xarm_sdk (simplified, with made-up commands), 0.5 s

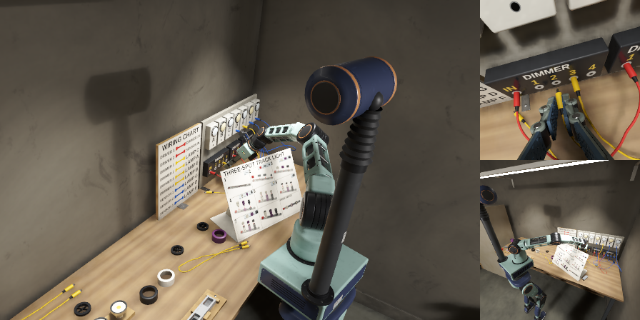R 716 -365 115, 61 15 -78, 23 -97 0, 10. Base. Camera -352 870 1036, 55 -68 -48, -74 -67 10
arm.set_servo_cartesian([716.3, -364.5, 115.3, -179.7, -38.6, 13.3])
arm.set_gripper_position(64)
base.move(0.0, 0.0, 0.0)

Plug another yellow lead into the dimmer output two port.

arm.set_servo_cartesian([727.0, -361.0, 109.6, -179.8, -38.6, 13.3])
arm.set_gripper_position(0)
base.move(0.1, -0.2, 0.0)
